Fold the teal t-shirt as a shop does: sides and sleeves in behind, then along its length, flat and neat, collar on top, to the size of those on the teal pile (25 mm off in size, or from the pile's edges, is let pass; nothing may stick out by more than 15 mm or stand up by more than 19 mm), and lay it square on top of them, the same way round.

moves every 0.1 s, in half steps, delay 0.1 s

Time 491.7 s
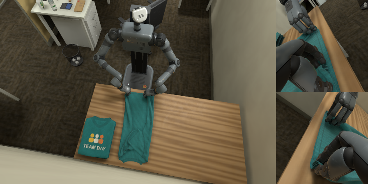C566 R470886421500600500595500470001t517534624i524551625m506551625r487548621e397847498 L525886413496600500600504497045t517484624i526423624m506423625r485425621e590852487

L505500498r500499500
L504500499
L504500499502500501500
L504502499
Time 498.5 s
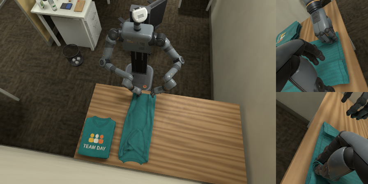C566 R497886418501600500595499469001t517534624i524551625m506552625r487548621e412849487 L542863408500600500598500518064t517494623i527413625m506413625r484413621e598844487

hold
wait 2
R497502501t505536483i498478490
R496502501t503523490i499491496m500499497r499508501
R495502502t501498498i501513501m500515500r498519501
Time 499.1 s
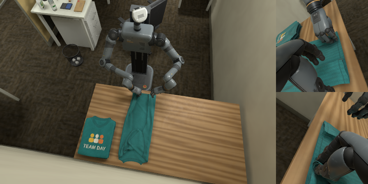C566 R496886418500600500595500469001t516534624i524551625m506552625r487548621e412849487 L542863408500600500598500518064t517494623i527413625m506413625r484413621e598844487

R495502502501500498500t500478500i503528500m500526500r497530501
R496502501t500471501i503527500m500528500r498527499
R496500499t500478500i502519498r498518498
R496500501t500492499i501509498m500508499r499507498
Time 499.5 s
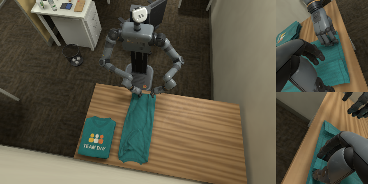C566 R495887418501600500595499469041t517518624i526575626m506576625r485577622e412849488 L542863408500600500598500518064t517494623i527413625m506413625r484413621e598844487

Ri500503500m500501500
R497500501i500501500
R496500501
R496500501
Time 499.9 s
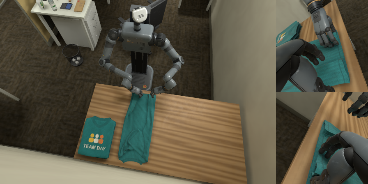C566 R495887418501600500595499469057t517510623i527583625m506583625r484584620e411850488 L542863408500600500598500518064t517494623i527413625m506413625r484413621e598844487

hold
R497500501
R496500501498500499500
R496500501
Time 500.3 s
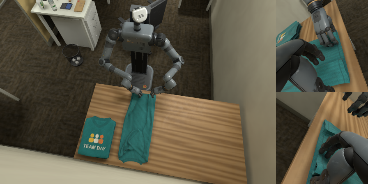C566 R494887418501600500595499469056t517510623i527583624m506583625r484584620e411850488 L542863408500600500598500518064t517494623i527413625m506413625r484413621e598844487

R496500501
R496500501
R496500501
R496502501
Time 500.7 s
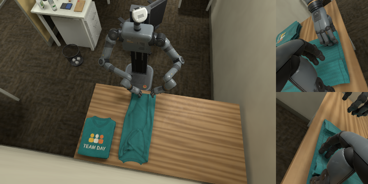C566 R493887418501600500595499469056t517510623i527583624m506583625r484584620e410850489 L542863408500600500598500518064t517494623i527413625m506413625r484413621e598844487

R496502501
R496500501
R497500501501500498500
hold
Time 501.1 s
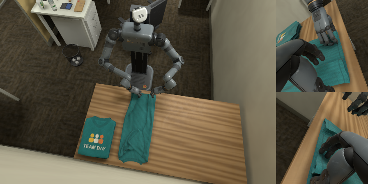C566 R492887419501600500595499469056t517510623i527583624m506583625r484584620e409850489 L542863408500600500598500518064t517494623i527413625m506413625r484413621e598844487

hold
hold
Rt500495500i501505500m500505500r500505501
Rt500489500i501511500m500511500r499510501
R502502501499500502500t500485500i501515500m500515500r499513500
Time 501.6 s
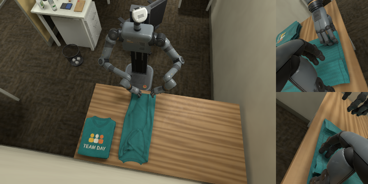C566 R492887419502600500595498469062t517508623i527586624m506586625r484587621e409850490 L542863408500600500598500518064t517494623i527413625m506413625r484413621e598844487

Rt500489500r499510500
hold
R500500500r500502500
R503500499
hold
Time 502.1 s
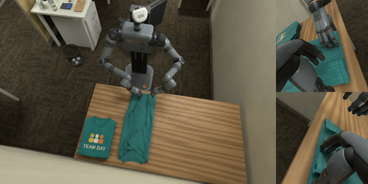C566 R492888419501600500595499469088t517494623i528598624m506599625r483599621e409850489 L542863408500600500598500518064t517494623i527413625m506413625r484413621e598844487

hold
R500502500501500503500
R502502501
hold
